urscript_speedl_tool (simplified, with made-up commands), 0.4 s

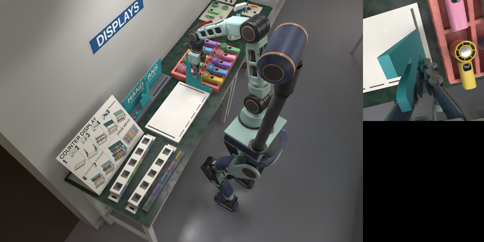R 82 1117 1139, 2 100 0, 48 -1 88, 4. Base. Camera 1266, 0 81 59, 100 0 0

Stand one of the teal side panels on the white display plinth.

speedl(in_tool([0.110, 0.002, 0.025, 0.00, -0.13, 0.03]), a=5)
rq_move(255)
set_base([0.000, 0.000, 0.000])
